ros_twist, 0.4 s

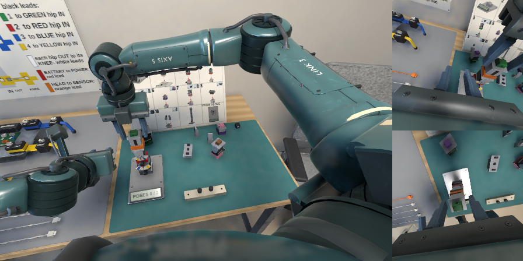R 496 -66 193, 1 0 -100, -34 -94 0, 50. L 488 31 174, 77 -26 -58, -32 -95 0, 30. Base. Head -30 45. Camera 100 -41 562, 61 -35 -71, -50 -87 0

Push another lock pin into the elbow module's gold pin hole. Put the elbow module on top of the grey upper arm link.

right_twist: {linear: {x: 0.030, y: -0.011, z: 0.074}, angular: {x: 0.00, y: 0.00, z: -0.26}}
right_gripper: {position: 0.054}
left_twist: {linear: {x: -0.151, y: -0.047, z: -0.020}, angular: {x: 0.14, y: 0.84, z: 0.70}}
left_gripper: {position: 0.022}
cmd_vel: {linear: {x: 0.000, y: 0.000}, angular: {z: 0.000}}
head: {pan: 0.00, tilt: 0.00}
